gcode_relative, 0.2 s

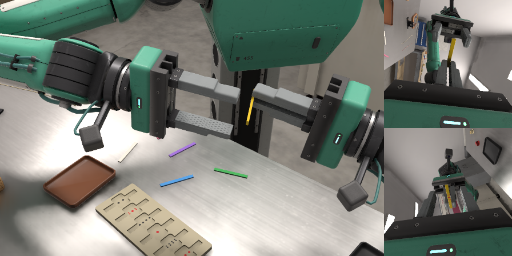R 511 -229 247, 45 88 -12, -16 -5 -99, 52. L 488 -174 250, -58 -80 14, 16 5 99, 6. Camera 936 -347 556, -79 14 -60, 18 98 0

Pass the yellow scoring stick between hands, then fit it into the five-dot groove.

T1 G91 G1 X7.6 Y10.8 Z-0.8 A0.5 B-0.1 C2.9 S21.7
T2 G91 G1 X0.6 Y0.2 Z-0.2 A0.0 B0.0 C0.0 S0.0
